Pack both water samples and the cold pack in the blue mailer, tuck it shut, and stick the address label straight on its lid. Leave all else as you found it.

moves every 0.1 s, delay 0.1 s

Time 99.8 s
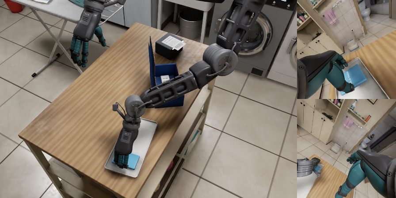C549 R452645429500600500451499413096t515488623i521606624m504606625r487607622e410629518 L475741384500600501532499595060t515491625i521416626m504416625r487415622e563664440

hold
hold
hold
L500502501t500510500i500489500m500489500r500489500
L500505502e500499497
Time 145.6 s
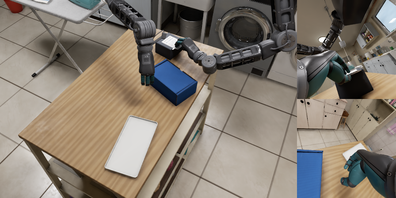C549 R498711467497598522508522403030t515525624i521569626m504570625r488570621e453661560 L542729544455557569545581463004t515463624i521444626m504444626r487444622e654692506

R505499524501492499500 L508472493t500495500i500504500
R506499524501492499500 L509466491t501494498i500503499m500502499r500505500
R506499523500492498500 L509463492t501488496i499506497m500502498e515485487
R505501524500492498500 L509462493t502483493i499509495m500504497e514484486
R505501524501492499500 L509462493t502485493e514485487
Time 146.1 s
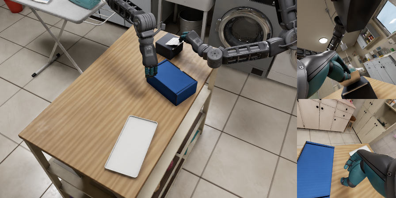C549 R501711480496598522522522405030t515525624i521569626m504570625r488570621e449660569 L545715540455557569545581462000t515460624i521448626m504448626r487451622e661687502

R507501524501492499500 L509461492t502484494i499511496m501507497e513486490
R506501525500491499500 L504467483500501501500e505488488
R506501525500491499500 L495476466500502501500e492491484
R505500524501492499500 L487487450501504501500e479496482
R505499524501492499500 L484495443501504500500e473499482
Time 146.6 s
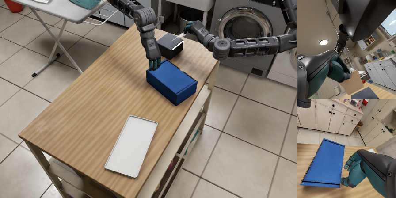C549 R503711492494598521536522409030t515525624i521569626m504570625r488570621e445659578 L548698532456557569544581462000t515459624i520448625m505448625r487452622e664680495

R504499524500492499500 L486501442501504500500e471498482
R505500524500492499500 L488502442501504500500e470497482
R505499522500492499500 L488499441500504501500e467494482
R505500521501492499500 L486495442500504501500e464492482
R504500520501492499500 L482494445500504500500e458490482
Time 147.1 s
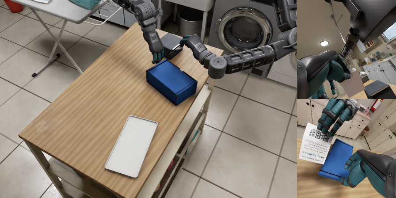C549 R506711505492598520550521416030t515525624i521569626m504570625r488570621e442655588 L541696500460555573540582460000t515459624i520448625m505448625r487453622e646677484

R504500519500492499500 L475497449500504500500e449490483
R503499515500493499500 L469507465500503500500e446492490
L467521490500503500500e450499500
R501500502 L474525507500503500500e463502505
L486516508e481503504
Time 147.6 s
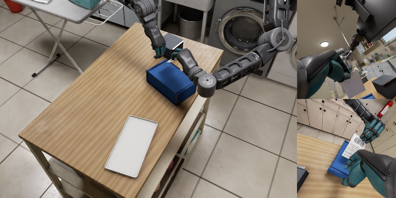C549 R507711511491598520558521422030t515525624i521569626m504570625r488570621e441653591 L530698483464554576537583459000t515459624i520448625m505448625r487453622e626675480

hold
hold
hold
R501500501 L505509496499502500500
R502501501 L509516491499503501500
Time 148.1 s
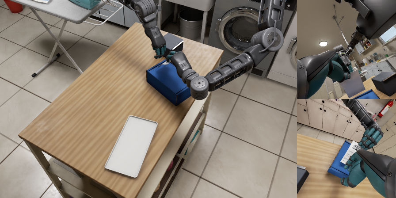C549 R508711512491598520558521422030t515525624i521569626m504570625r488570621e441653591 L526702485465554577536583458000t515459624i520448625m505448625r487453622e621675481

R504504499 L507519492499503501500
R506507495 L503517496
R509509491 L502514497
R510511489 L504513495
R511513487 L506514493499500499500
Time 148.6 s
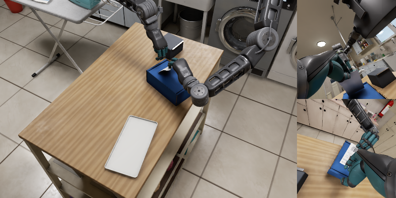C549 R510714509491598520558521422030t515525624i521569626m504570625r488570621e443657587 L529710482467554577534583456000t515459624i520448625m505448625r487453622e615675482

R511515486 L507516492498500499500
R512516486 L507518491496500497500
R512516487 L506518492495500496500
R511515488 L505518494493500495500
R509515490 L504517495493500494500
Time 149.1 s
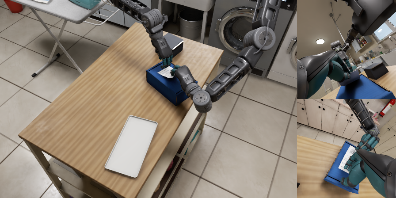C549 R516721503491598520558521422030t515525624i521569626m504570625r488570621e447663581 L532718478469559575537580453000t515459624i520448625m505448625r487453622e612675482

R506514493 L502512497495500496500
R503512496 L500505499
R501508499 Lt500484494m500505498r501505498
hold
Ri500505501m500504502
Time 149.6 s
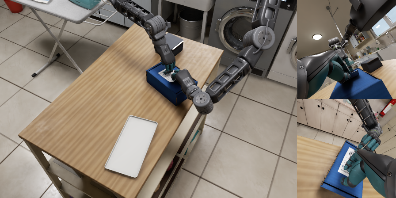C549 R519726500491598519558521421026t515525624i521565625m504566624r488569621e450666578 L533723477472565571540575447000t515459624i520449625m505448626r487451623e612674482

R499505502501500500500i500506501m500505502
Ri500507501
Rm500506503r500501501
Ri501508502m500507503 L500500500t500492497i500505498m500502499r501503499
R499506502i501508502m500508503 L500499500t501500500i500501500m500501500r500501500
R499507502i501508502r500502501 Lt500502500i500498500m500498500r500498500
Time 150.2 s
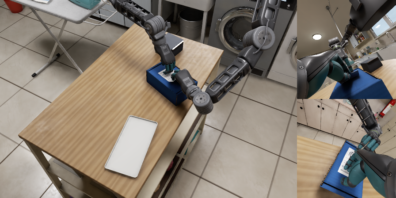C549 R519726500492598519558520421027t515525624i521567625m504566624r488569621e450666578 L533723477472565571540575447000t515460625i520449625m505449626r487451623e612674482

Ri501509502m499509503r499502501 L500499501t500504500i500494500m500495500r500497499
Rm499510504 L500499501t500510499i500488500m500490499r500485499
Ri501510502 L501499500t500513499i500487500m500488499r500484499
Ri501511502m499511504 Lt500512499i501491500m500491500
L503499497t500508499r501495500
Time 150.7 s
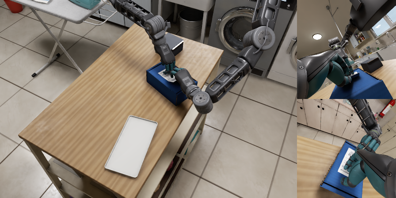C549 R518725500492598518558520421027t515525624i521567625m504567624r487569622e450666578 L533723478472565571540575448022t514474624i520436625m505436625r487435622e612674482

Ri500511502m499512504r500502500 L504499495
Ri500511501 L504499494
Rr500500499 L504499495t501501500
Rm500510503r500499500 L504499495t501497501
L504500497t500495501m499500500
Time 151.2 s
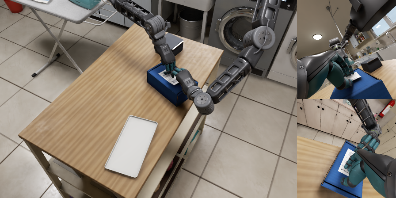C549 R519725499492598518559519421031t515524624i521571625m504569625r487571622e450666578 L534722476472565571540575448028t515477623i521434625m505435625r488434622e612674482

Ri501507501 L503499498t500495501
L504499496
L506499494e501495496
Ri500506501 L510499489498498499500e510495493
L516498483494495499500e527497491
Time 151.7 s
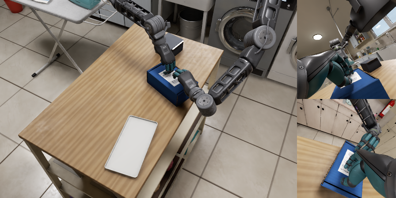C549 R519725499492598518559519421031t515524624i521571625m504570625r487570622e450666578 L536722473472565571541575448022t515472625i521434625m504435625r488434622e612673481

Ri500505501 L524499480491492499500e542500492
R499507503m500510504 L531501479490491500500e548498493
L530509481490491500500e541499497
R499507503i500504501 L523523484491492500500e526502502
R500506503 L511531492491492499500e516506505
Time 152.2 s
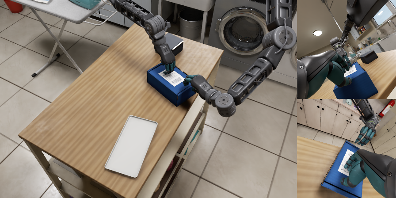C549 R519725499492598518558519421031t515524624i521571626m504569625r487570622e450666578 L549726462464576554550565442022t515472625i521434625m504435625r488434622e632672478

R501506503i500503501 L503531501490491499500e517508506
R507506500 L499522505492493500500
R515506496 L500512504
R521506491i501503500 Lm500497501
R522506488e513508477 L498505504499500499500m500497502
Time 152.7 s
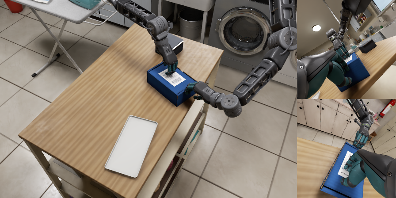C549 R523725497492598519558520421030t515524624i521570626m504568625r487570622e452668574 L550734461459581542555559441021t515472625i521434625m504437624r488434622e638674480

R521506485 Lm500497502
R519505483i500504501 Lm500496502
R517505483m500513503
R516505484m500514503 Lm500496502
R512505488 Lm500495502
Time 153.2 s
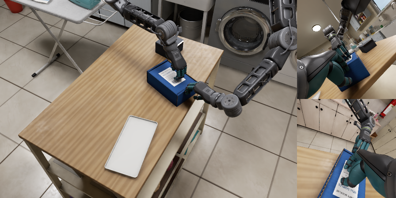C549 R532725489492598519558520421029t515524624i521569625m504568625r487570622e458671565 L550734461459581542555559441021t515472625i521434625m504436625r488434622e638674480

R508505493m500514503
R500501499
R492495504
R480491513
R466492524i500498499m499506502 Lm499497502
